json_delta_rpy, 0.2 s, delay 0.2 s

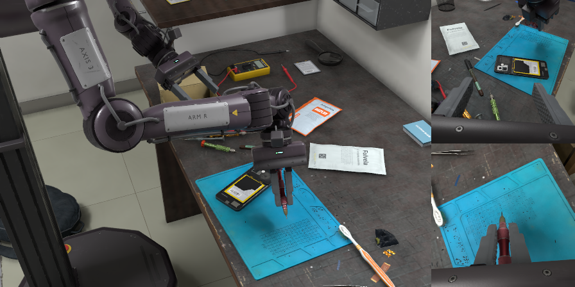R 448 -406 80, -9 -52 -85, -96 28 -7, 14. L 384 -64 162, 44 -77 -47, -87 -50 0, 77. Camera 67 -1123 863, 24 75 -61, 94 -34 -4

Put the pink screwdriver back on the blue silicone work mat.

{"right": {"position": {"x": -2.3, "y": -23.1, "z": -12.7}, "rotation": {"roll": -5.7, "pitch": 2.5, "yaw": 4.1}, "grip": 0.00}, "left": {"position": {"x": 0.0, "y": -0.3, "z": 0.0}}}
